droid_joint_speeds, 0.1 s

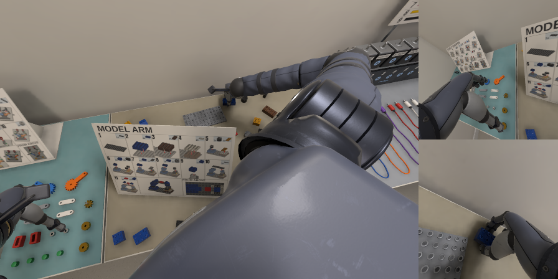R joints 7 74 -45 96 19 -49 95, 424 -530 15, 0 0 -100, 71 -71 0, 29, tips 15 24 125, 24 68 126, 7 68 125, -10 40 66, -22 39 60. L joints 17 25 -21 144 16 -115 36, 404 178 249, 0 0 -100, -100 0 0, 96, tips 15 12 123, 21 -106 124, 4 -106 125, -13 -107 122, -28 -104 102. Torso joints 834. Base. Head -46 62. Camera 94 -47 687, 33 -34 -88, -72 -69 0

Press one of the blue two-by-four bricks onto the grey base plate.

[0.00, 0.00, 0.00, 0.00, 0.00, 0.00, 0.00, 0.87, 0.009, 0.095, -0.020, -0.009, -0.048, -0.009, 0.000, -0.038, -0.008, 0.001, -0.003, -0.021, 0.009, -0.001, -0.020, 0.00, 0.00, 0.00, 0.00, 0.00, 0.00, 0.00, 0.00, 0.000, 0.000, 0.000, 0.000, 0.000, 0.000, 0.000, 0.000, 0.000, 0.000, 0.000, 0.000, 0.000, 0.000, 0.000, 0.000, 0.000, 0.000, 0.00, 0.00, 0.00]
